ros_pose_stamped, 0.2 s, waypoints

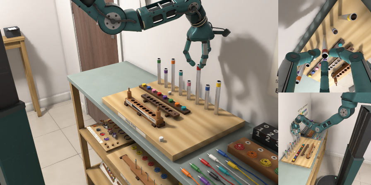R 539 -316 205, 0 0 -100, -99 15 0, 25, tips 0 -19 152, 18 11 152, -18 11 152. Base. Camera -360 -800 573, 67 60 -44, 65 -76 -5
pose: {position: {x: 0.5390, y: -0.3163, z: 0.2055}, orientation: {x: 0.651, y: -0.759, z: 0.000, w: 0.000}}
gripper: {position: 0.0245}
thumb: {thumb_x: 0.0000, thumb_y: -0.0194, thumb_z: 0.1525}
index: {index_x: 0.0183, index_y: 0.0106, index_z: 0.1522}
middle: {middle_x: -0.0183, middle_y: 0.0106, middle_z: 0.1522}
base: {forward: 0.0000, left: 0.0000, turn_left: 0.000}

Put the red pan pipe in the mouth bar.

pose: {position: {x: 0.5387, y: -0.3168, z: 0.1929}, orientation: {x: 0.652, y: -0.759, z: 0.001, w: 0.000}}
gripper: {position: 0.0000}
thumb: {thumb_x: 0.0000, thumb_y: -0.0113, thumb_z: 0.1505}
index: {index_x: 0.0077, index_y: 0.0050, index_z: 0.1497}
middle: {middle_x: -0.0077, middle_y: 0.0050, middle_z: 0.1497}
